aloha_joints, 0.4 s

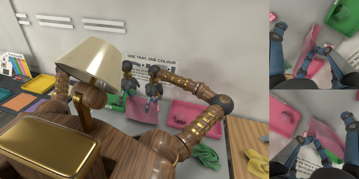R joints 38 100 -81 112 92 -92 -6, 654 -93 1135, 18 0 -98, 17 99 3, 1, tips 0 -10 180, 115 0 177, 1 10 180, -115 0 177. L joints 39 103 -83 112 94 -89 -32, 652 97 1135, 18 0 -98, 28 96 5, 2, tips 0 10 180, 116 0 177, -1 -11 180, -116 0 177. Torso joints 314. Base. Camera -243 -282 1908, 75 29 -60, 35 -94 -1
[0.679, 1.790, -1.446, 1.959, 1.645, -1.553, -0.567, 0.01, 0.000, 0.010, 0.180, 0.116, 0.000, 0.177, -0.001, -0.011, 0.180, -0.116, 0.000, 0.177, 0.666, 1.748, -1.417, 1.953, 1.613, -1.597, -0.097, 0.01, 0.000, -0.010, 0.180, 0.115, 0.000, 0.177, 0.001, 0.010, 0.180, -0.115, 0.000, 0.177, 0.314, 0.000, 0.000, 0.000]

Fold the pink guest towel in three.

[0.701, 1.778, -1.459, 2.048, 1.650, -1.542, -0.502, 0.00, 0.000, -0.008, 0.169, 0.115, 0.000, 0.177, 0.000, 0.013, 0.164, -0.115, 0.000, 0.177, 0.687, 1.724, -1.425, 2.042, 1.615, -1.599, -0.033, 0.00, 0.000, 0.008, 0.169, 0.115, 0.000, 0.177, 0.000, -0.014, 0.164, -0.116, 0.000, 0.177, 0.314, 0.000, 0.000, 0.000]
